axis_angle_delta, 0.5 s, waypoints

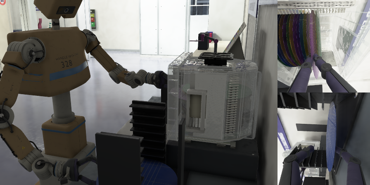R 455 -435 874, 98 21 0, 0 0 -100, 54, tips 0 -36 146, 0 35 147. L 647 38 1114, 93 -36 5, -5 2 100, 0, tips 0 -23 143, 0 -34 158. Base. Camera 885 -1255 1455, -31 91 -29, 95 32 -2

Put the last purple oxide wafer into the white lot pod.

right position: 0.0 0.0 0.0; gripper: 5.4; index: 0.0 0.1 0.0
left position: 0.0 0.2 0.0; rotation: -0.40 -0.91 0.09 0.3; thumb: 0.0 -3.6 -3.9; index: 0.0 6.4 -2.1
base: 0.0 0.0 0.0
